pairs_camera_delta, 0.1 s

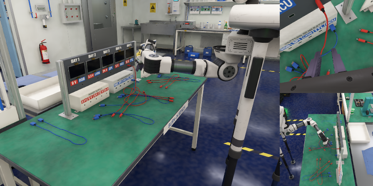R -6 -177 1491, -33 64 69, 74 -28 61, 26. Base. Camera 587, -1 -92 -39

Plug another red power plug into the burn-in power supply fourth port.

position x=+13 y=+42 z=-27 rotation rx=-0.2 ry=+9.4 rz=+4.1 | base forward=+0 left=+0 turn_left=+0.0
